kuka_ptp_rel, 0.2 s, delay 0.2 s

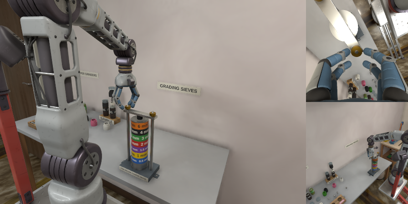R joints -11 -7 120 0 67 -137, 615 68 324, 0 0 -100, -86 52 0, 31, tips 18 -23 147, 18 24 147, -18 22 146, -18 -23 147. Torso joints 430. Base. Camera 6 -414 599, 83 46 -32, 49 -87 3

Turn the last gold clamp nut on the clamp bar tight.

PTP_REL {A1 0.01, A2 -0.15, A3 0.09, A4 0.01, A5 0.02, A6 -2.31}
GRIP(31.5)
